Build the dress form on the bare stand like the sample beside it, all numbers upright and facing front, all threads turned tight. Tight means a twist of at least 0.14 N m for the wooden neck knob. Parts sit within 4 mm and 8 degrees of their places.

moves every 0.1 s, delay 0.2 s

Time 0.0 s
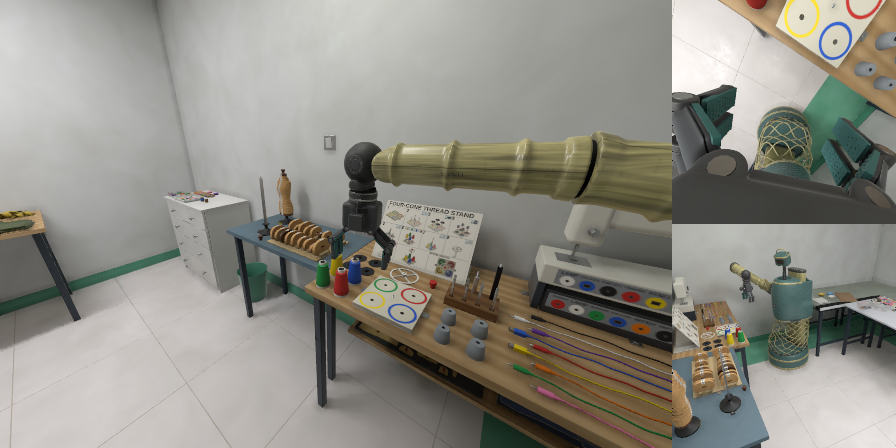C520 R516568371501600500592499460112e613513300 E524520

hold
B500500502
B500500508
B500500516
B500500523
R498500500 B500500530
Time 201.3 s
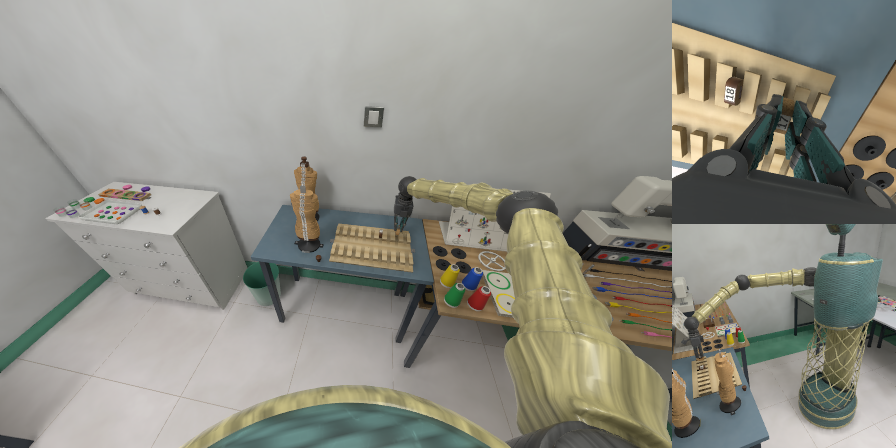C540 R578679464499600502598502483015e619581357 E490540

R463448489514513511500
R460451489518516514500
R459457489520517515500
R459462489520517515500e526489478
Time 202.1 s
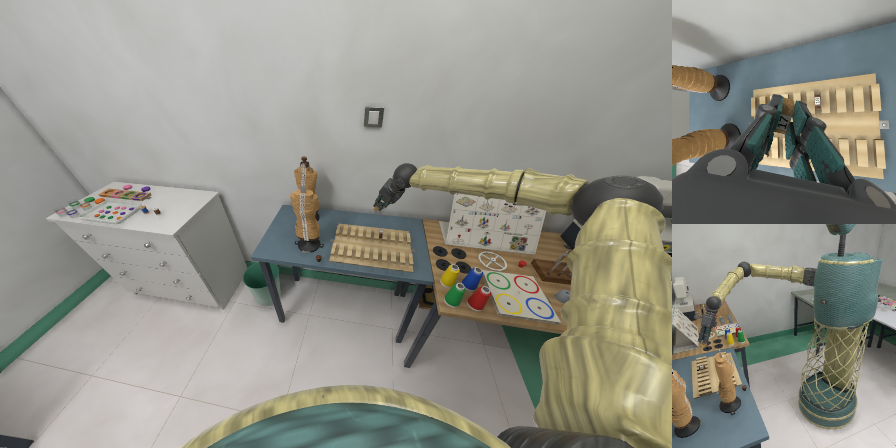C540 R546641455478581555574550456015e641565341 E490540

R463476492517514512500e500515502
R460475492518515512500e493519508
R456473491520517514500e484524515
R452472491522519515500e473529523
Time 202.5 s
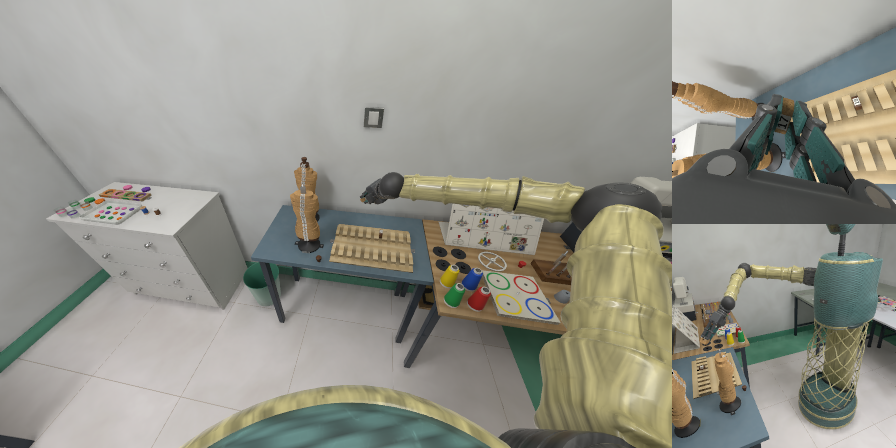C540 R530630452479560578553573458015e640570342 E490540

R448472492523520515500
R447474492523520515500
R443475492523519515500e437529537
R441477493521518514500e429527536
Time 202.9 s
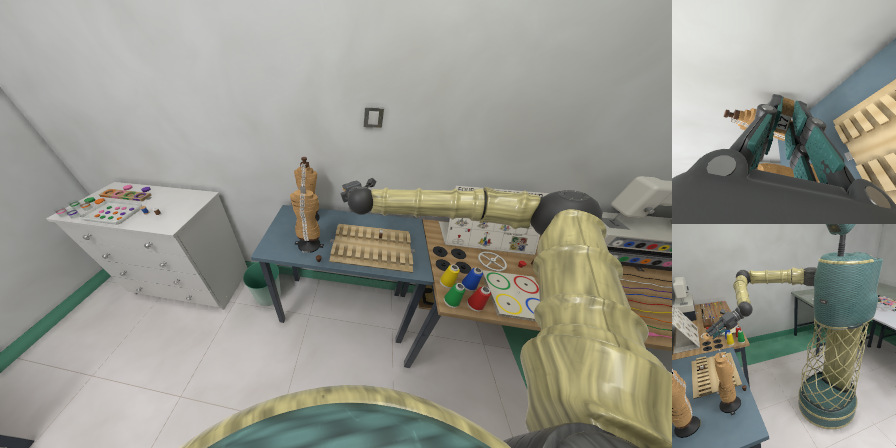C540 R509617448494528596523594474015e625581354 E490540

R440483494517515511500e425521532
R439488496513511508500e426517526
R446495499508507504500
R455501501504504502500
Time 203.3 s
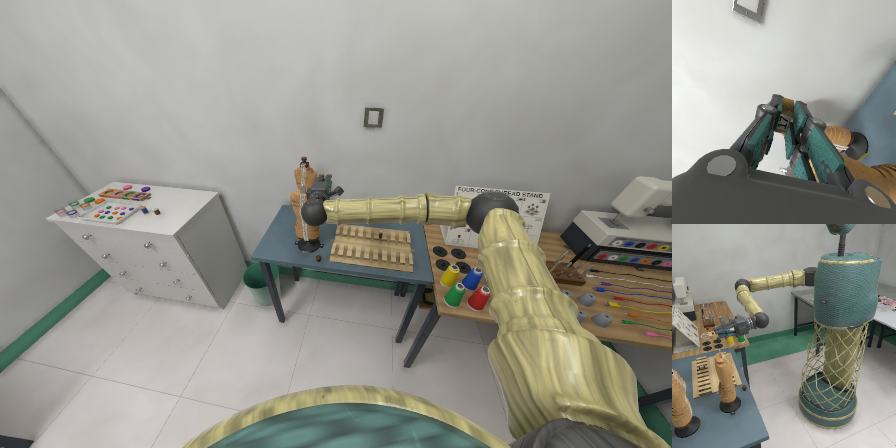C540 R483609445512503599502600497015e594590367 E490540

R467507502
R476511503
R486512503
R492510502
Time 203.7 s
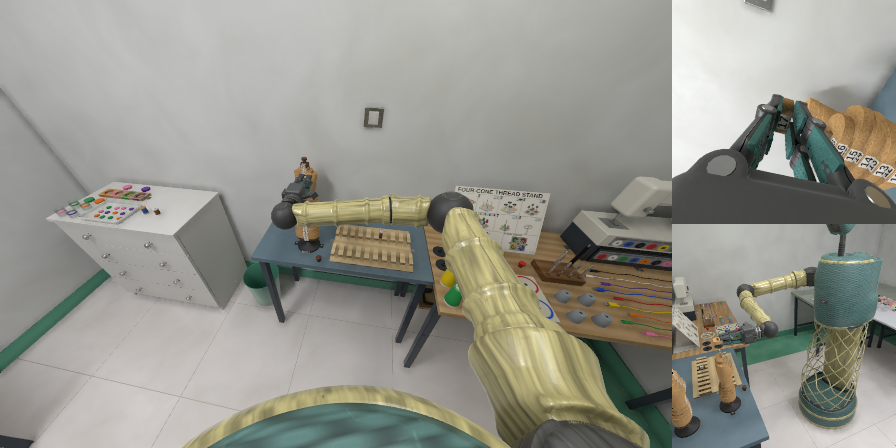C540 R468611446516500599500600500015e576593371 E490540

R496506501
hold
hold
hold
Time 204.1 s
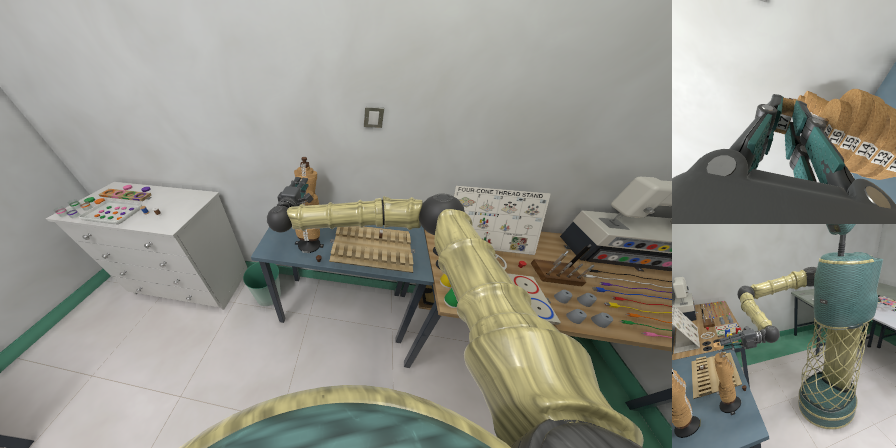C540 R465614446516500599500600500015e574594371 E490540

R500500500
R500502500
R501503500
R500504500
R500505500e501507499
R500506500e500507499
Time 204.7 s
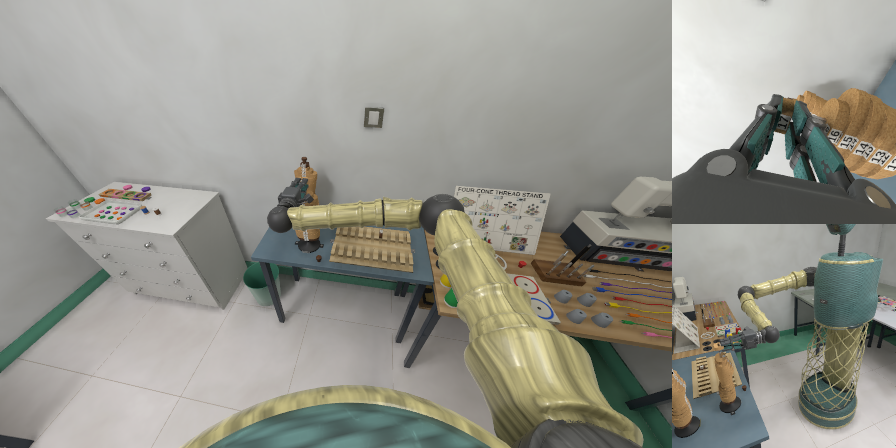C540 R466615446516500599500600500015e574595371 E490540

R500506500
R500504499
R499505499
R500505500
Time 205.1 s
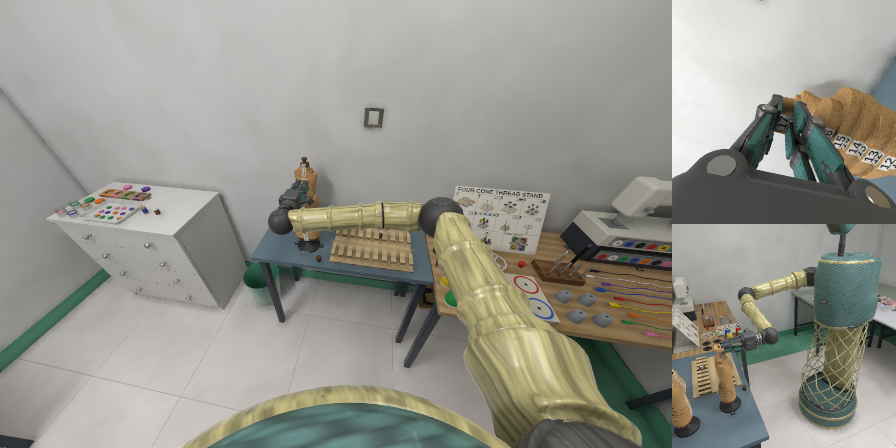C540 R466618446516500599500600500015e574597370 E490540

R500506500
hold
hold
hold
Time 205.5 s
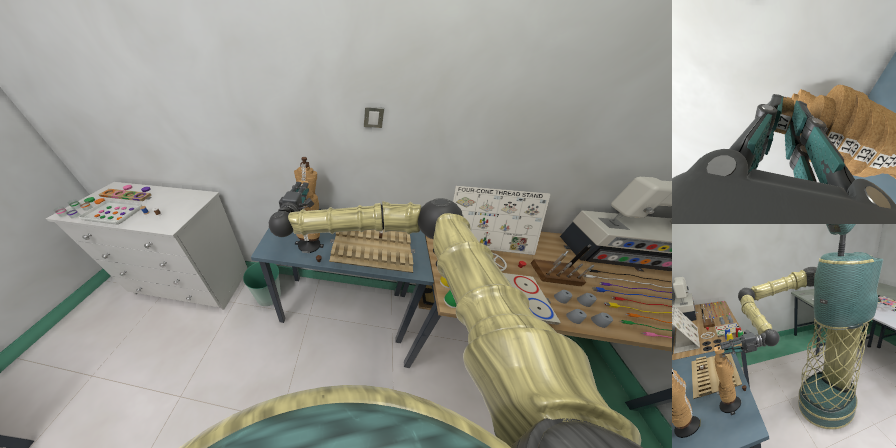C540 R466620446516500599500600500015e574598370 E490540

R500504500
R500508500500500500510
R500506500500500500507
hold
